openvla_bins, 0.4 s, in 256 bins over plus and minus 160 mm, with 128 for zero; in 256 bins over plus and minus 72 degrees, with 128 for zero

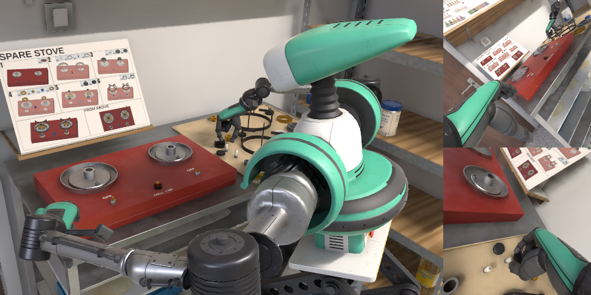R 18 -32 1583, -6 89 45, -99 -13 11, 11, tips 15 28 124, 16 65 125, 6 44 75, -10 40 66, -22 39 60. L -315 192 946, -11 65 75, 11 76 -64, 90, tips 15 6 125, 21 -99 126, 4 -99 125, -12 -100 122, -28 -99 104. Base. Camera 729, 5 -89 -44

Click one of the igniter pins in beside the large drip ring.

128 141 134 128 129 128 29 128 128 128 128 128 128 128 128 128 128 128 128 128 128 128 128 128 128 128 128 128 239 128 128 128 128 128 128 128 128 128 128 128 128 128 128 128 128 128 128
